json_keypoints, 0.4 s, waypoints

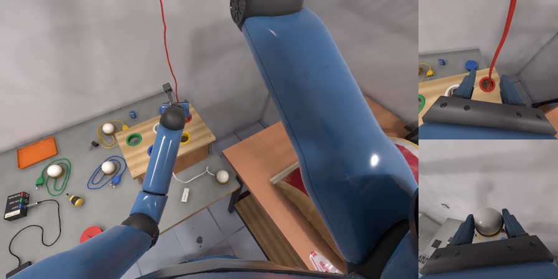R 755 50 1752, 65 61 -45, 69 -73 0, 61. L 708 33 1134, 85 -5 -53, -5 -100 0, 54. Base. Head -8 55. Camera 103 -10 1733, 57 -8 -82, -14 -99 0
{"right": {"points": [677.6, -23.5, 1806.3, 727.3, 79.5, 1752.0, 783.2, 20.6, 1752.1]}, "left": {"points": [606.6, 38.5, 1197.5, 706.3, -3.8, 1134.0, 710.3, 69.7, 1133.9]}, "base": [0.0, 0.0, 0.000], "head": [-0.139, 0.959]}

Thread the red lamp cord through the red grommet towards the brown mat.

{"right": {"points": [676.4, -23.7, 1807.4, 729.5, 75.9, 1753.2, 778.7, 24.1, 1753.3]}, "left": {"points": [629.4, 32.3, 1210.0, 730.4, 16.9, 1146.3, 731.5, 36.9, 1146.3]}, "base": [0.1, 0.1, 0.000], "head": [-0.139, 0.958]}
